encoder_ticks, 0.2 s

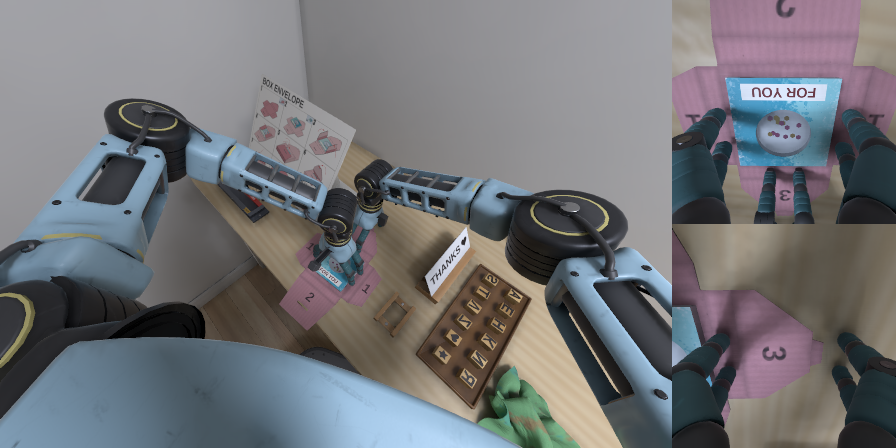R joints 85 -5 -113 60 -84 68 -94, 491 54 15, 2 0 -100, 93 -36 2, 100, tips 19 -58 131, 19 58 131, -19 58 131, -19 -58 131. L joints 92 35 -117 116 -101 66 152, 370 100 26, 0 0 -100, 37 93 0, 108, tips 19 62 132, 19 -62 132, -19 -62 132, -19 62 132. Torso joints 673. Base. Camera 120 22 583, 54 18 -82, 31 -95 0
3012,1996,767,2733,1087,2821,978,100,19,-58,131,19,58,131,-19,58,131,-19,-58,131,3094,2442,711,3371,899,2793,3778,108,19,62,132,19,-62,132,-19,-62,132,-19,62,132,673,0,0,2048

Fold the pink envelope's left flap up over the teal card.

3010,1988,741,2748,1054,2799,1017,98,19,-56,131,19,58,131,-19,57,131,-19,-56,132,3112,2451,725,3383,922,2810,3770,112,19,63,132,19,-63,132,-19,-63,131,-19,64,132,672,0,0,2048
